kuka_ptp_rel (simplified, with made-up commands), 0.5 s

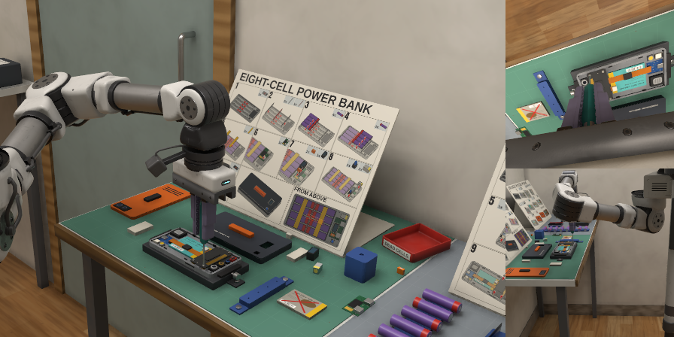R joints -57 103 70 125 68 98 -83, 597 -52 951, 0 0 -100, -18 98 0, 14. Torso joints 538. Base. Camera 132 -912 1466, 51 77 -38, 84 -53 3

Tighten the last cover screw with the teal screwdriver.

PTP_REL {A1 -0.20, A2 0.10, A3 0.14, A4 -0.12, A5 -0.16, A6 -0.11, A7 60.18}
GRIP(0.0)
